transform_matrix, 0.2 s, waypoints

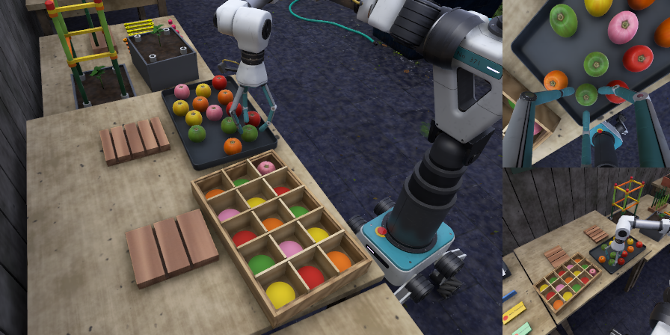R 476 -363 54, 7 5 -100, -98 -21 -8, 56, tips 0 -34 199, 30 17 199, -30 17 200. Base. Camera 927 349 736, -38 -59 -71, -84 54 1
matrix: 0.210 -0.975 0.070 0.476 -0.977 -0.207 0.051 -0.363 -0.035 -0.079 -0.996 0.054; gripper: 0.056; thumb: 0.000 -0.034 0.199; index: 0.030 0.017 0.199; middle: -0.030 0.017 0.200
base: 0.000 0.000 0.000

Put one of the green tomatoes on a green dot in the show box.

matrix: 0.210 -0.975 0.070 0.476 -0.977 -0.207 0.052 -0.361 -0.036 -0.079 -0.996 0.037; middle: -0.029 0.017 0.200
